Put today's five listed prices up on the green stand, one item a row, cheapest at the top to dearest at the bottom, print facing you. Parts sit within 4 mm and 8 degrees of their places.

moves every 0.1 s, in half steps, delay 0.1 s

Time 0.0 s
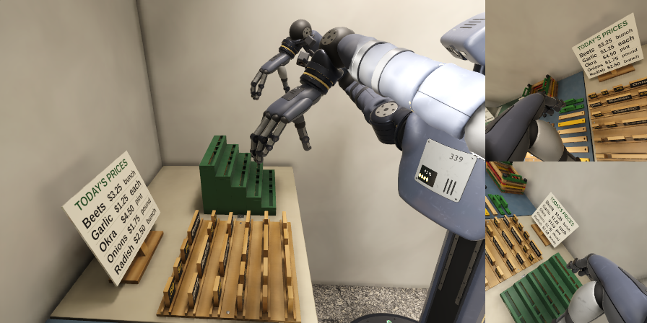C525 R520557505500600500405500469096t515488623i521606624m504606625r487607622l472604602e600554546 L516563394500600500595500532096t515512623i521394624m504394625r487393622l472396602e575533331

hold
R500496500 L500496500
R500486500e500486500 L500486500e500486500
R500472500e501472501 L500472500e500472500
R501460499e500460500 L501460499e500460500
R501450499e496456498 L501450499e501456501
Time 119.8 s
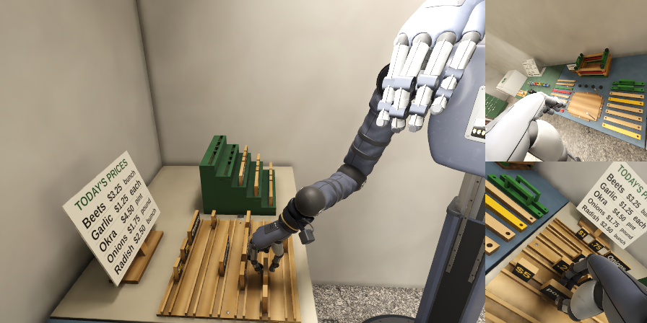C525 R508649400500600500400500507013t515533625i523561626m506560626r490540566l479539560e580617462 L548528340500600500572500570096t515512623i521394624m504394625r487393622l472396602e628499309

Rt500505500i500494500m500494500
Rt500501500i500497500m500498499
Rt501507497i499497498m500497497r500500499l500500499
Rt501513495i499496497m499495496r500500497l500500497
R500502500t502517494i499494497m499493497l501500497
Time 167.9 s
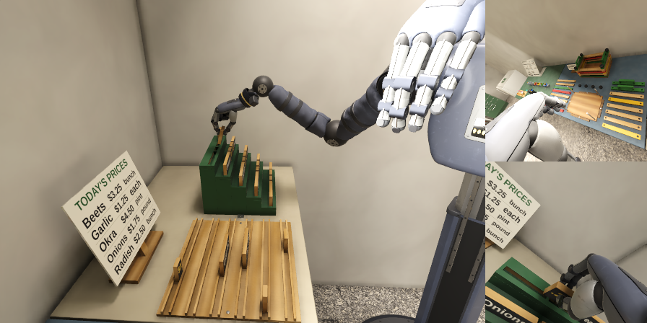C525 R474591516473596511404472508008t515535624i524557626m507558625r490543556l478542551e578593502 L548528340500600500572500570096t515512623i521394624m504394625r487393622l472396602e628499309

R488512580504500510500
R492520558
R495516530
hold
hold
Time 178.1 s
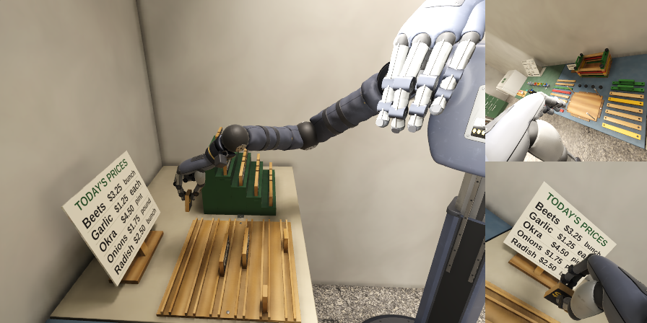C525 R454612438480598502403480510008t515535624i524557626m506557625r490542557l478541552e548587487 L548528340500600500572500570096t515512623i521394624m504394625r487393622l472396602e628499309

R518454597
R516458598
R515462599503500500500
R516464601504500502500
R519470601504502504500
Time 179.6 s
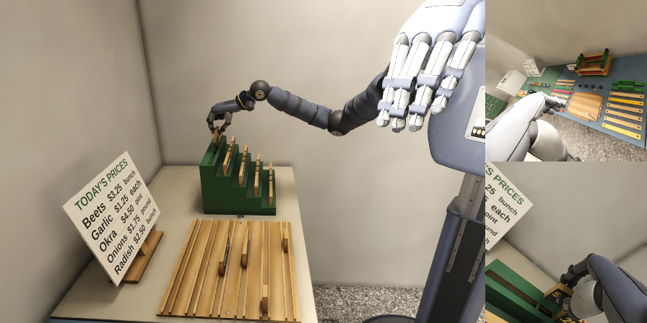C525 R470592519467593516406466507008t515535624i524557626m506557625r490542556l478542551e582586509 L548528341500600500572500570096t515512623i521394624m504394625r487393622l472396602e628499309

hold
hold
hold
hold
hold
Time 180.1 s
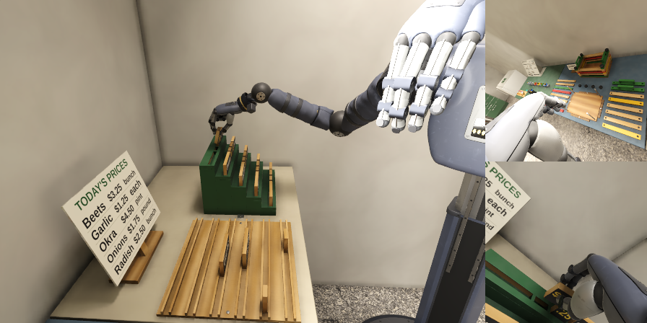C525 R470594522466593516407465507008t515535624i524557626m506557625r490542556l478542551e583587509 L548528340500600500572500570096t515512623i521394624m504394625r487393622l472396602e628499309

R499500499
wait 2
R501498499
hold
R500502500
R501522501500502508500
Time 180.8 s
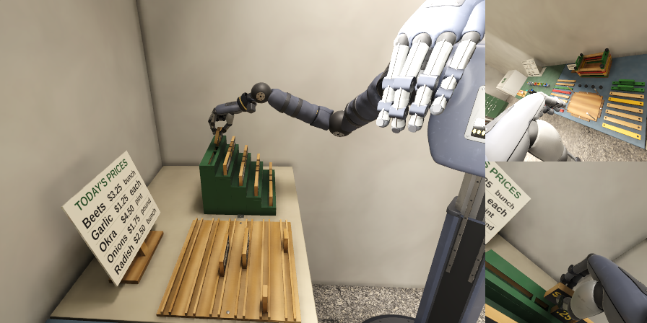C525 R470594522466593516407465507008t515535624i524557626m506557625r490542556l478542551e583587509 L548528340500600500572500570096t515512623i521394624m504394625r487393622l472396602e628499309

R504542502500502517500
R506538500
R504522499500500506500
R504510496
R507506493499500499500
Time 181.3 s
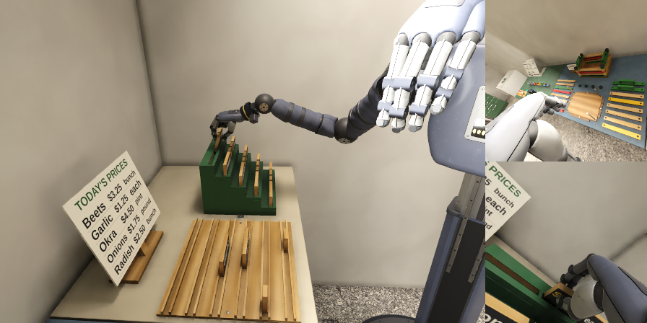C525 R470601522459590517410458508008t515535624i524557626m506557625r490542556l478542551e587592506 L548528340500600500572500570096t515512623i521394624m504394625r487393622l472396602e628499309

R502502493499498490500
R493502498495498480500
R487506504489498477500t501515495m500496499
R484508510485498478500
R484512512482498478500
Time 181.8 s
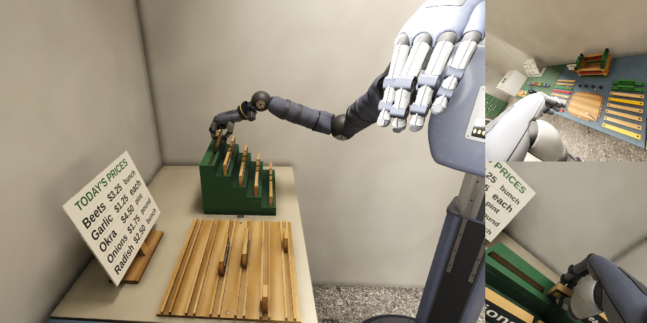C525 R470603521469594512406468508007t515534624i524557625m506557624r490542556l478542551e583589508 L548528340500600500572500570096t515512623i521394624m504394625r487393622l472396602e628499309

R487514512483498480500
R493510507490498487500t502514495m499494497
hold
hold
hold
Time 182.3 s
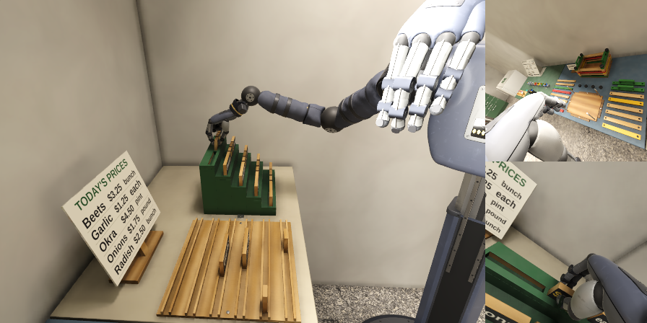C525 R468605523482598501402482509007t514535624i524557626m506558625r490542556l478542551e576583510 L548528340500600500572500570096t515512623i521394624m504394625r487393622l472396602e628499309

Rt501507498i499496499m500497499
R501498499t499500500i500499500m500499500
Rt500498500i500501500m500501500
R503494500t500497500i500503500m500503500
R503470500t500497500i500504500m500504500
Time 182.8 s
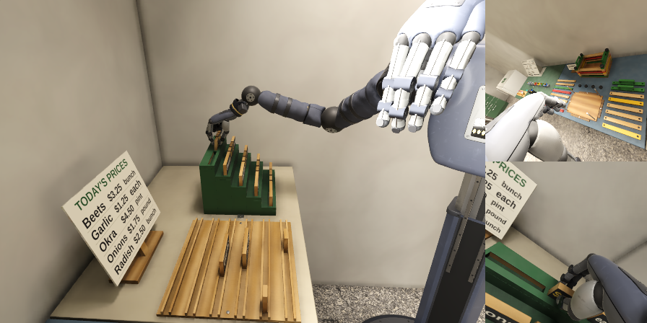C525 R468605523482598501402482509010t514534624i524558626m506559626r490542556l478542551e576583510 L548528340500600500572500570096t515512623i521394624m504394625r487393622l472396602e628499309

R502446493t500497500i500504500m500504500
R501446463i500504500r500499501l500499501e496484507
R502464432500500503500t501498500i500504499m500503499r500497503l500500503e500496503
R501494411500500506500t501498500r500498506l500499504
R504520402501500507500m500502500l501498506
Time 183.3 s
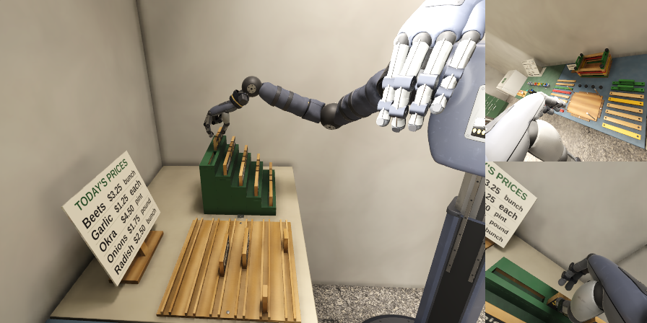C525 R468595516481598501402481509019t514530624i524564626m506564625r490541557l478542552e575580511 L548528341500600500572500570096t515512623i521394624m504394625r487393622l472396602e628499309

R504530400500500508500
R502532401r500500502l500499502
R501534400499498501500r500500502l500500502
R501534400500498497500r500500502
R502534401500498494500r500500502
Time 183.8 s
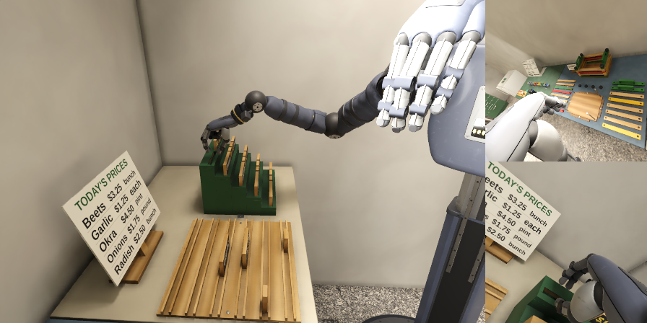C525 R468602489476597502403476509022t515529624i524565625m506566625r490540563l478540557e576588506 L548528340500600500572500570096t515512623i521394624m504394625r487393622l472396602e628499310

R502534401499498493500r500500502
R505536401499500493500r500500502l501499501
R506538403500500492500e464506477
R508540404500498489500
R511542407499498487500
